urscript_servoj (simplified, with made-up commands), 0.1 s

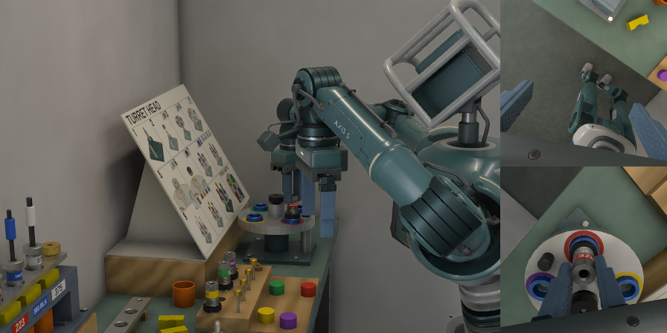R joints 114 69 -101 110 -78 98 73, 407 -331 1145, 0 -1 -100, 53 85 0, 25. L joints 159 71 -116 118 129 -115 71, 279 320 1293, -1 0 -100, 34 -94 0, 110. Torso joints 482. Base. Camera 152 1551 1670, 18 -96 -23, -98 -18 -1
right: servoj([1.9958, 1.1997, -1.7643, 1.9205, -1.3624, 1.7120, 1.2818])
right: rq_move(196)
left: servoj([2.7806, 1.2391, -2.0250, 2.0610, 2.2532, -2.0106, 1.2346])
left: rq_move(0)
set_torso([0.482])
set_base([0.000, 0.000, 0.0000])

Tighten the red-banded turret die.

right: servoj([1.9938, 1.1978, -1.7619, 1.9213, -1.3688, 1.7122, 1.8299])
right: rq_move(218)
set_base([0.000, 0.000, -0.0001])
